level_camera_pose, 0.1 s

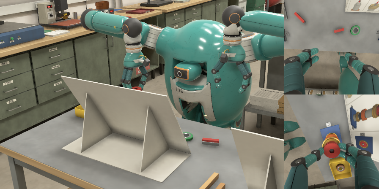R -46 478 1339, 0 100 0, -74 0 -68, 33, tips 0 -26 145, 12 25 146, -12 24 146. L 283 431 1188, 0 100 0, -82 0 58, 68, tips 0 43 146, 12 -42 146, -12 -42 146. Base. Camera 637, -2 35 94, 100 5 0
R488619585500600500426500432033t500500500i500500500m500500500 L571608547500600500418500558068t500500500i500500500m500500500 B500500500

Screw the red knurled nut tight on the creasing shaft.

R488619585500600499404500472018t500525490i500481494m500482494 Li500499500m500499500
